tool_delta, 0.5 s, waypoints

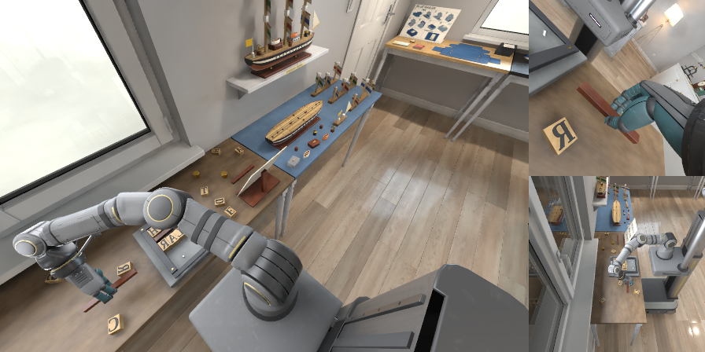R -434 634 124, -1 100 0, 72 1 -70, 11, tips 13 28 104, 18 52 105, 4 52 105. Base. Head -48 50. Camera 696, 0 76 65, 100 0 0

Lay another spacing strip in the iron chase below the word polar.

R649519492499501497489t501515495i499492497m500495498 B500500500 E500500
